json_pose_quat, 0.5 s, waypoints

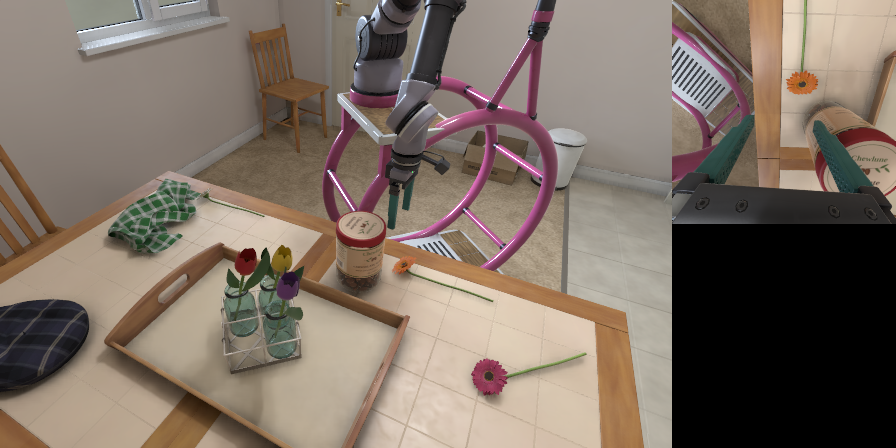R 365 403 896, 0 0 -100, 75 66 0, 80. Camera 747 1063 1435, -25 -75 -61, -95 31 1
{"arm": {"position": [0.365, 0.403, 0.896], "rotation": [0.001, -0.412, -0.911, 0.001], "gripper": 0.080}}

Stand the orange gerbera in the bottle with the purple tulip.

{"arm": {"position": [0.363, 0.455, 0.851], "rotation": [-0.048, -0.382, -0.923, 0.024]}}
